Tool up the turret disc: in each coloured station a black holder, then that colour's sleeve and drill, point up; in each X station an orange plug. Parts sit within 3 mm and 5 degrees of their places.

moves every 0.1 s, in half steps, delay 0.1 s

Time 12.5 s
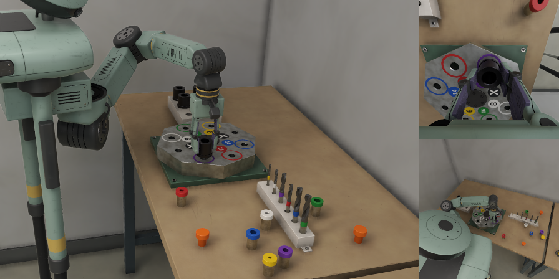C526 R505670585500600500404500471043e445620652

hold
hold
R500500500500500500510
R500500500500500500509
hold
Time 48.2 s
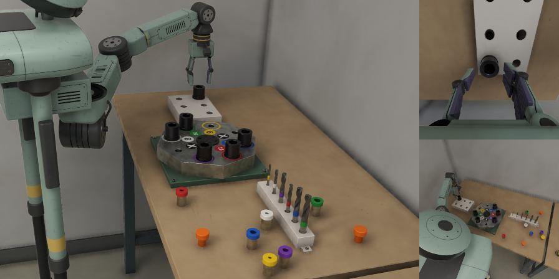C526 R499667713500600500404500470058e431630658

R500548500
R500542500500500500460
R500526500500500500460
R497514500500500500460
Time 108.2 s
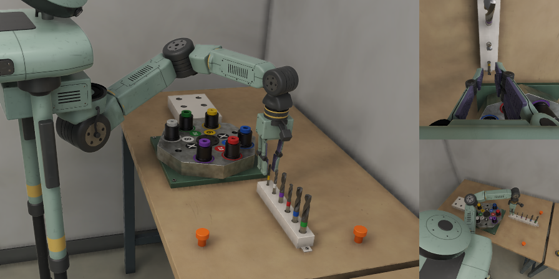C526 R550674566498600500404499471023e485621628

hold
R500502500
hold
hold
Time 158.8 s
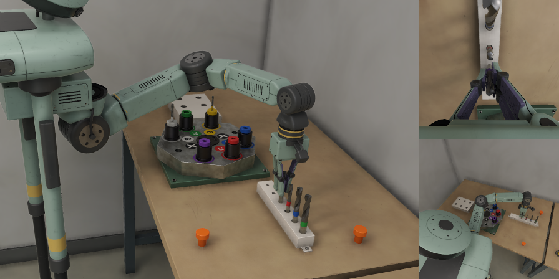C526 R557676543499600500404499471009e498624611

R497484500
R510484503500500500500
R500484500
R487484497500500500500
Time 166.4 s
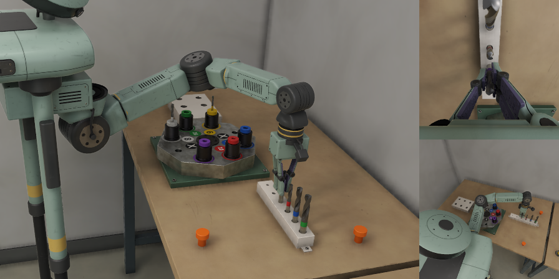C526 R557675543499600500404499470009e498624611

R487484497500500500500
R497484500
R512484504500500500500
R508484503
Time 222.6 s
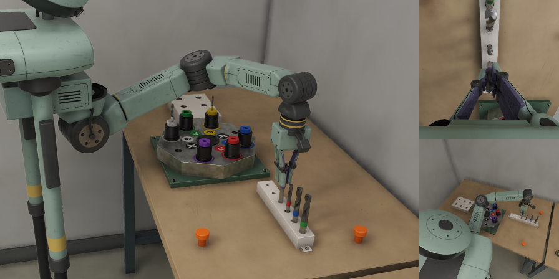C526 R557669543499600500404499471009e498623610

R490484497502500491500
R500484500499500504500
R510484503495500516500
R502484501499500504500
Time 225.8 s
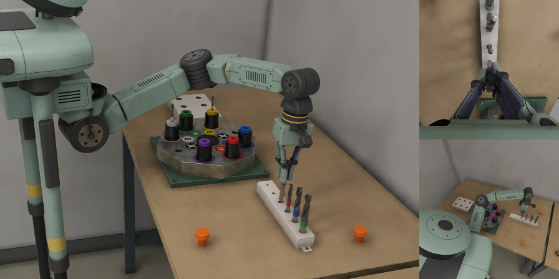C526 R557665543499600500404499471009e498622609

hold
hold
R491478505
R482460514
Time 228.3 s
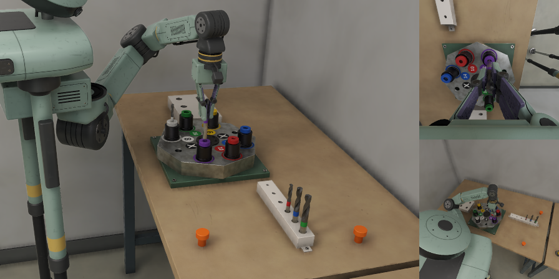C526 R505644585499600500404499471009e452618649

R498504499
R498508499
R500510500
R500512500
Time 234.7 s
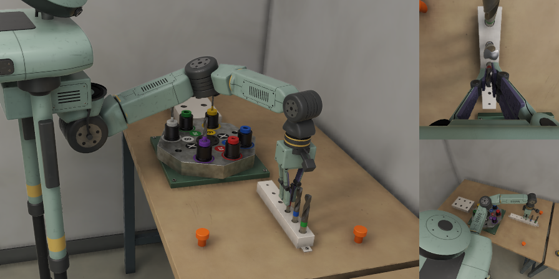C526 R559677534499600500404499471010e502625603

hold
R500494500
R500470500
R499442502
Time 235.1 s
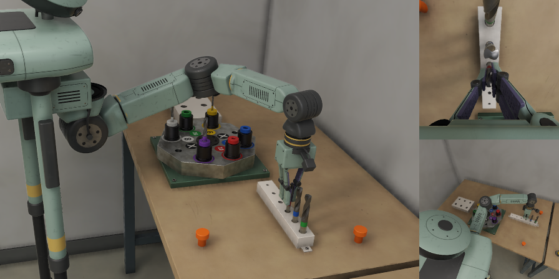C526 R560676534499600500404499471009e502625603

R498424503
R494422511
R485424526
R473430547
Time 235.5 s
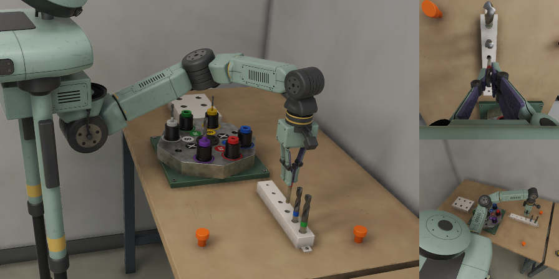C526 R558659537499600500404499471009e499618602

R459440572
R450454588
R442468599
R441476601500500503500
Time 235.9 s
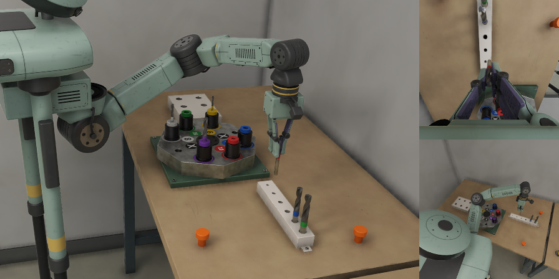C526 R548649553500600499404500471009e489613617

R439478602
R441478604
R442478602
R443480601
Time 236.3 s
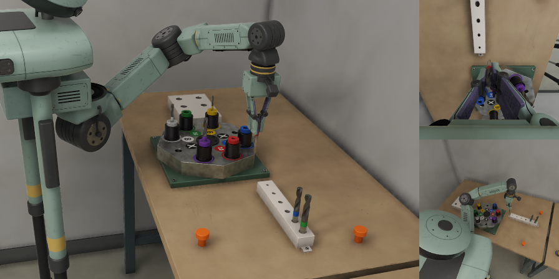C526 R537645572500600499404500471009e477612630

R447480593
R453482582
R467492558
R480506535
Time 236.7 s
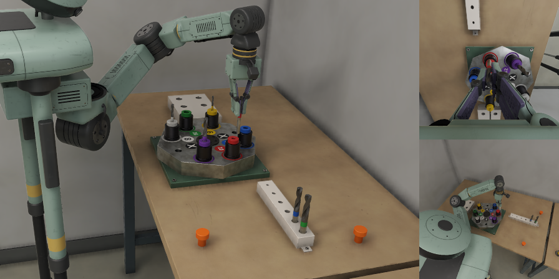C526 R527641590499600499404499471009e463613641

R490522515
R498530506
R500522500
R500510500
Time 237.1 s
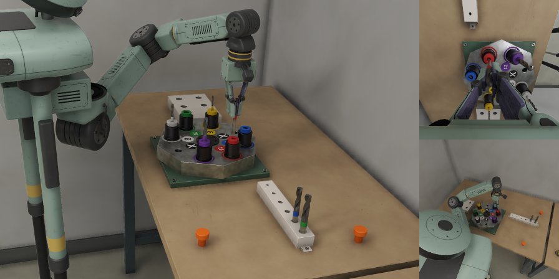C526 R525646593499600500404499471009e459616645

R500500500
hold
hold
R501504498
R500508497
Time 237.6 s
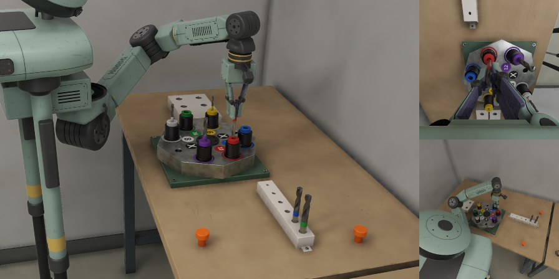C526 R525646593499600500404499471009e459616645

R498512499
R499512502
R500512500
R500512500
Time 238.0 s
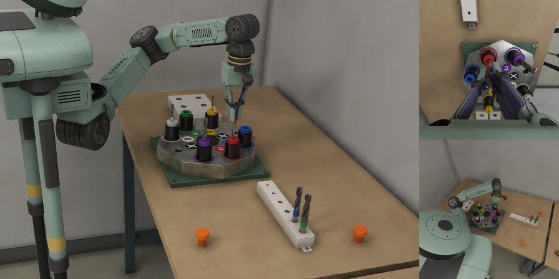C526 R525648593499600500404499471009e459617646

R500512500
R500512500
R500512500
R500512500
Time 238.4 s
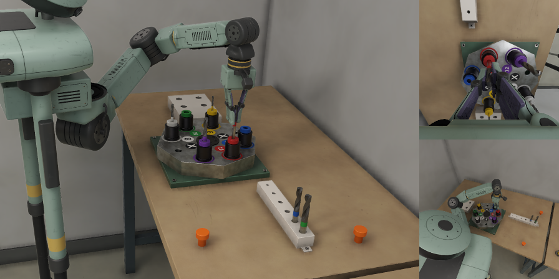C526 R525650593499600500404499471009e459619646

R500512500
R500510500
R500510500
R500510500
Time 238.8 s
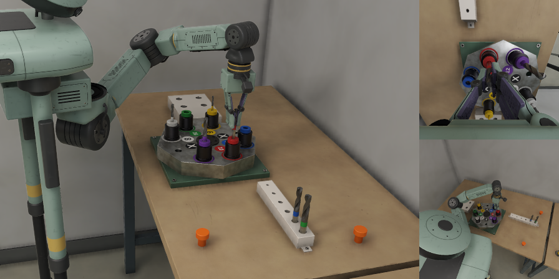C526 R525653593499600500404499471009e459620647

R500512500
R500514500
R500512500
R500512500
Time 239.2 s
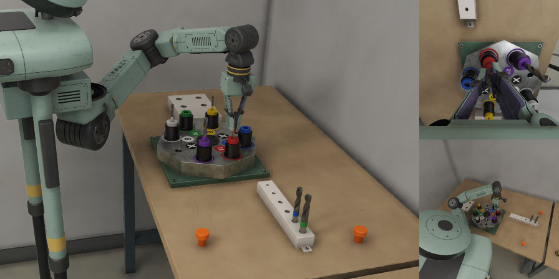C526 R525656593499600500404499471009e459621648

R500512500
R500512500
R500512500
R499512502
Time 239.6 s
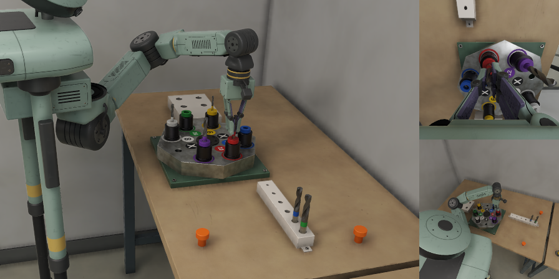C526 R525658593499600500404499471009e459622648

hold
hold
R500500500
hold
R500500500500500500510
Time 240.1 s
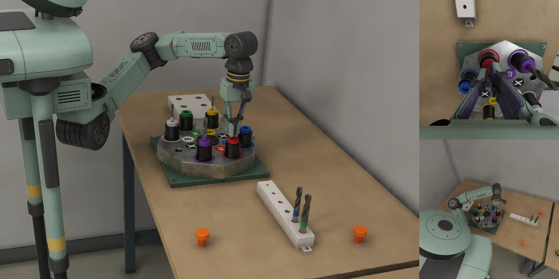C526 R525659593499600500404499471009e459623648

R500500500500500500509
hold
hold
R500494500500500500505
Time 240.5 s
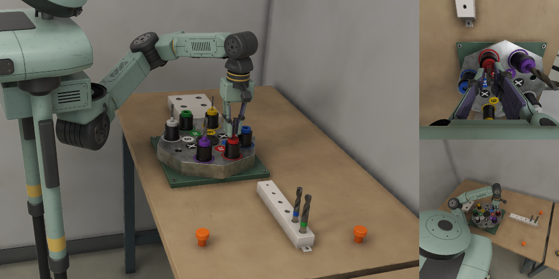C526 R525659593499600500404499471018e458623648

R500466500
R500436500
R500422500
R501428496500500500509
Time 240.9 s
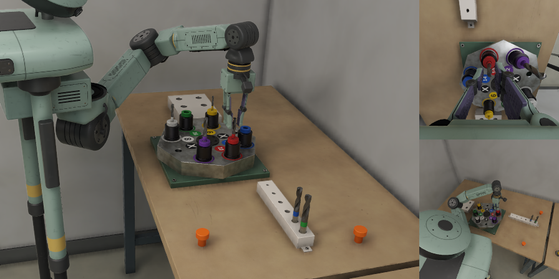C526 R525651593499600499404499471023e459620647

R514446473
R529464447
R545482421
R552496406
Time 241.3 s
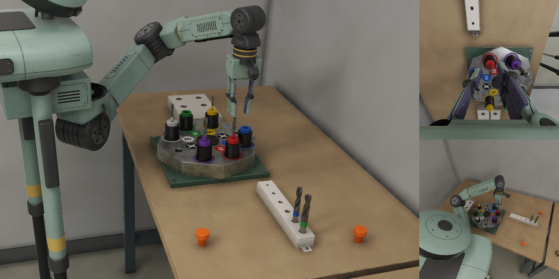C526 R530640583499600499404499471032e467612638

R555508398
R554514400
R554522400
R555526398
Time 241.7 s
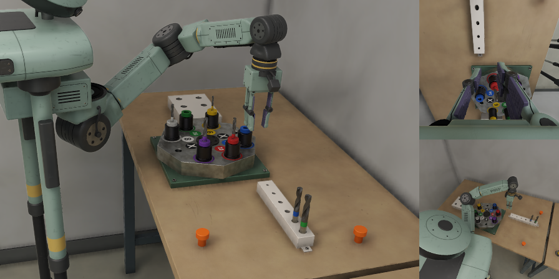C526 R540642565498600500404498471032e478610627

R555530398
R555532401
R554534400
R554534400
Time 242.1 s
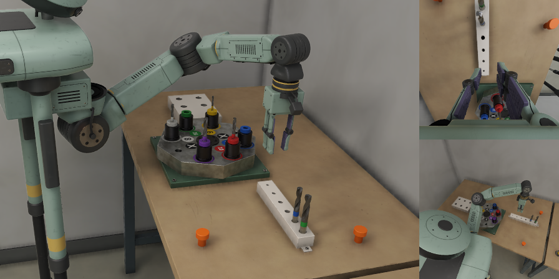C526 R551648544498600500404498471032e492611611

R550532412
R542530424
R531524445
R520520465
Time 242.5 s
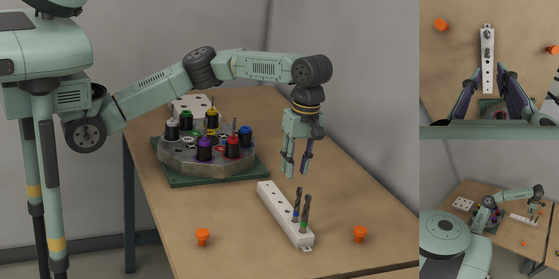C526 R561654527498600500404498471032e501615592

R510512485
hold
hold
R502500501
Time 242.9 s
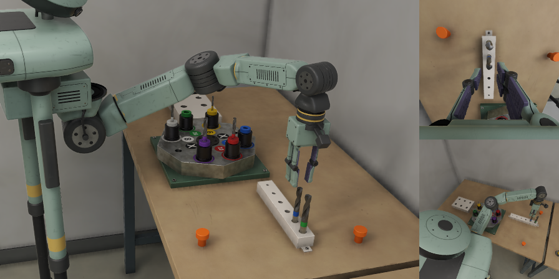C526 R563656524499600499404499471032e503617588

hold
R500506500
R500528500
R500554500
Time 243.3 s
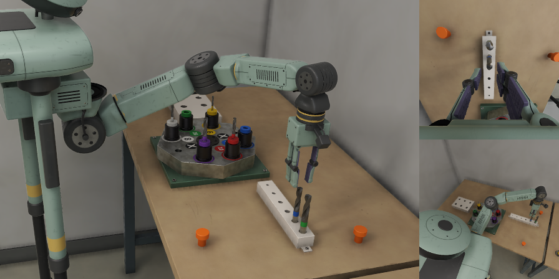C526 R563657524499600499404499471032e503617588

R500568500
R499570502
R500562500
R500552500500500500468
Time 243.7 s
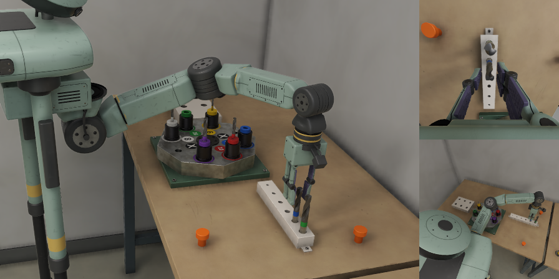C526 R563672524499600499404499471032e505623592

R500536500
R500518500
R500506500
hold
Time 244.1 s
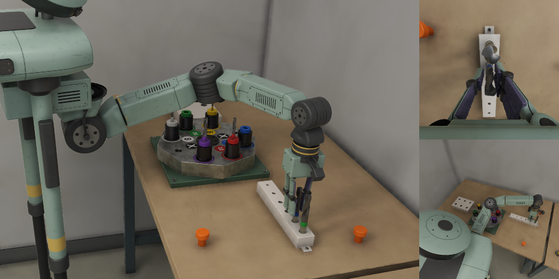C526 R563677524499600500404499471018e506626593

hold
hold
hold
R500468500
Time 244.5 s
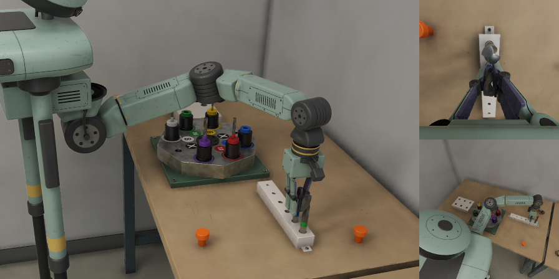C526 R563677524499600500404499471013e506626593

R499438502
R498424503
R497430510
R492440529
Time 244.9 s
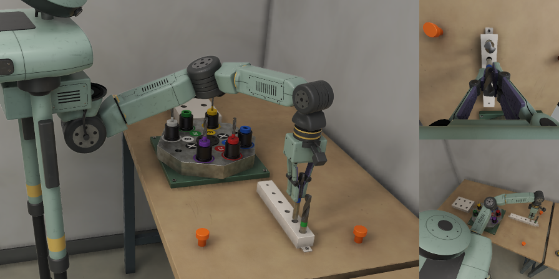C526 R562664525499600500404499471013e504620591

R485448552
R476456578
R470462596
R466466611
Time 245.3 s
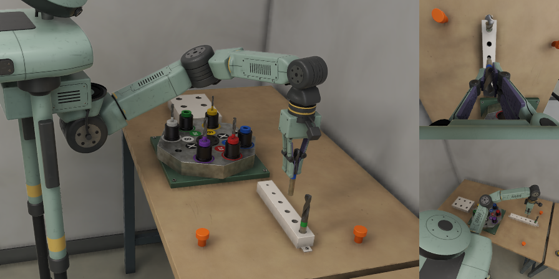C526 R559655536500600500404499471013e500616598

R466474611e447482583
R466476611
R465476615
R465476612
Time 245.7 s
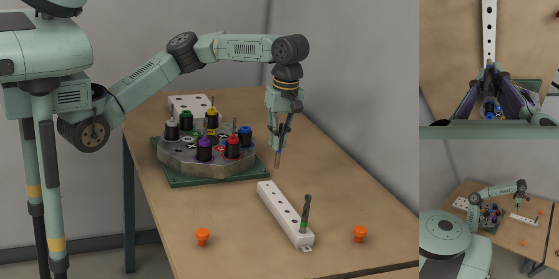C526 R551649562500600499404499471013e486612620

R465478615
R466478614
R467478612
R466478614
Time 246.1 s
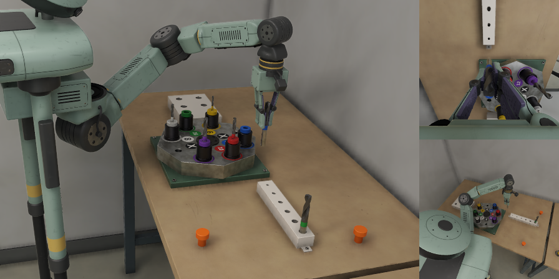C526 R544645583500600499404499471013e476612631

R464480610
R469486600
R473490589
R483498560
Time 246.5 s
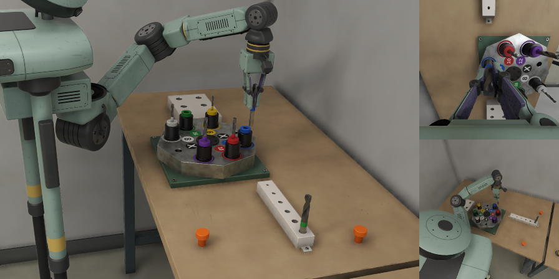C526 R537641605499600499404499471013e463613641

R489508540
R495522516
R498530506
R500522500
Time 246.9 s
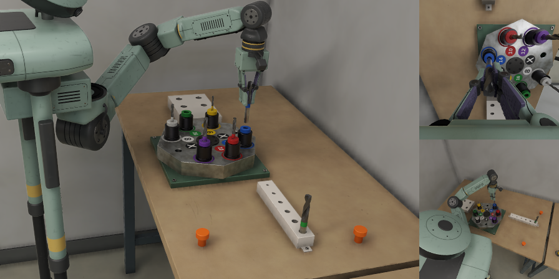C526 R535644612499600500404499471013e458615645

hold
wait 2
R501500498
R500504497
R500510497
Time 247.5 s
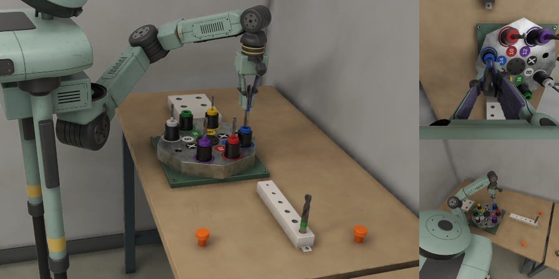C526 R535646612499600500404499471013e458617646

R498512499
R500512500
R500510500
R500510500
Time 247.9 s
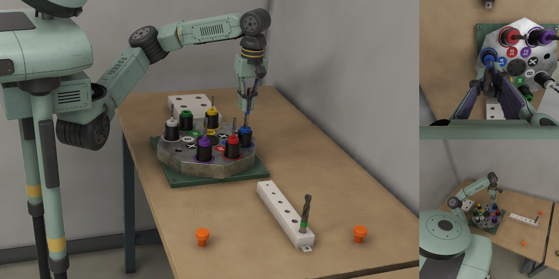C526 R535648612499600500404499471013e458618646

R500510500
R500512500
R500512500
R500512500
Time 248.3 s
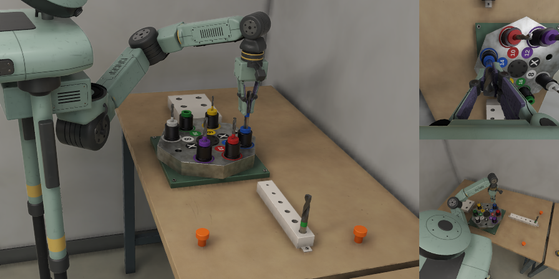C526 R535651611499600500404499471013e458619647

R500512500
R500512500
R500510500
R500510500
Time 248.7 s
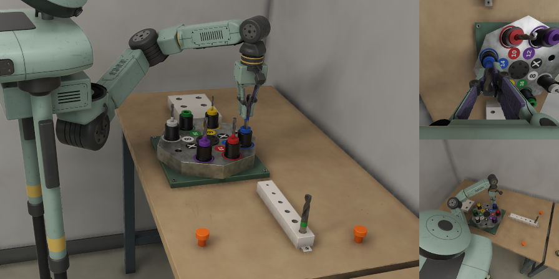C526 R535654611499600500404499471013e458620648

R500510500
R500512500
R500510500
R500510500
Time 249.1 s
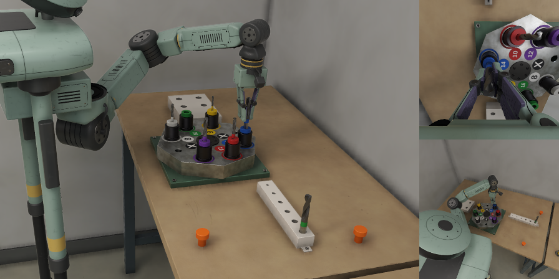C526 R535656612499600500404499471013e457621648

R500512500
R500512500
R500512500
R500508500
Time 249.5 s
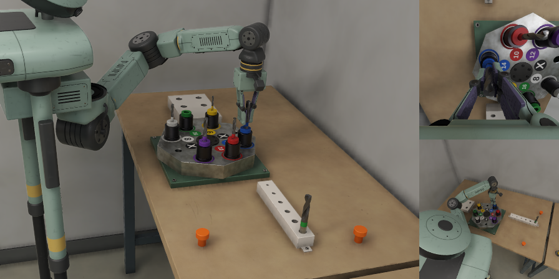C526 R535658612499600500404499471013e457622649

hold
hold
hold
R500500500500500500510
R500500500499500502509
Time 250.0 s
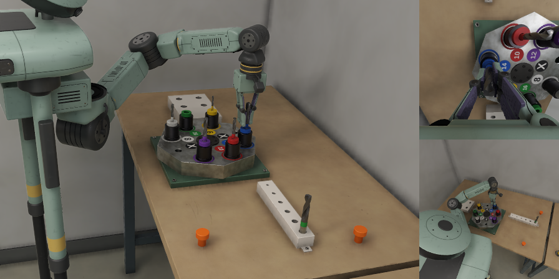C526 R535659612499600500404499471013e457623649

hold
hold
R500480500500500500505
R500446500
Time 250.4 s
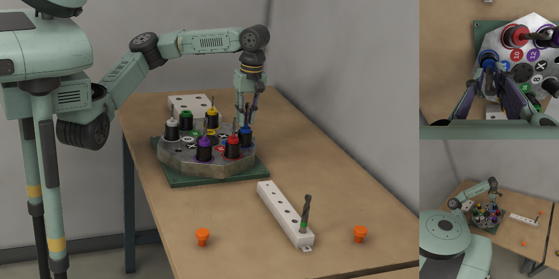C526 R535659612498600499404498471022e457623649

R498420499
R498412499
R501422496
R506436487
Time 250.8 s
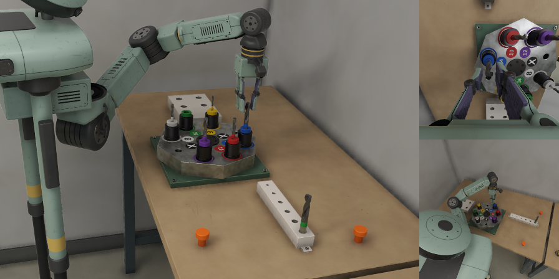C526 R535643611499600499404498471027e459615644

R510456467500500500507
R515474448
R524488427
R529498408
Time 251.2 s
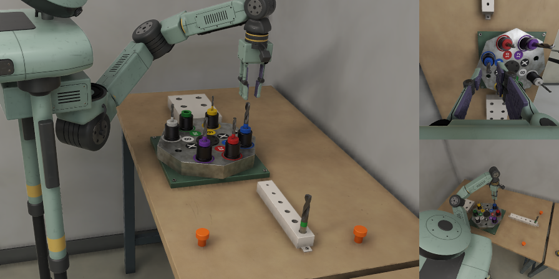C526 R537635604499600499404498471034e465610638

R533506394
R533512394
R533518394
R533522391
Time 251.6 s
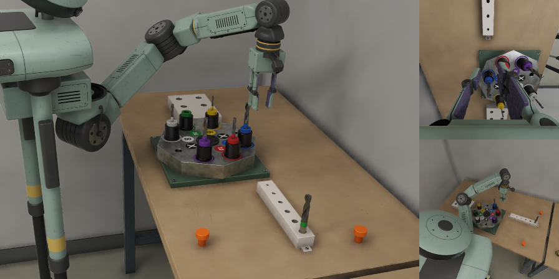C526 R544636582498600499404498471034e477609627

R533524394
R532524395
R533528394
R533528394
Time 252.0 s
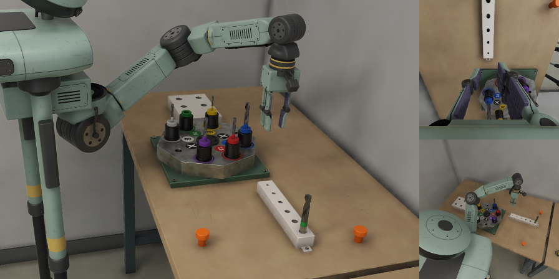C526 R550641563498600499404498471034e486609618

R536530390
R533528391
R533528391501500498500
R534528392
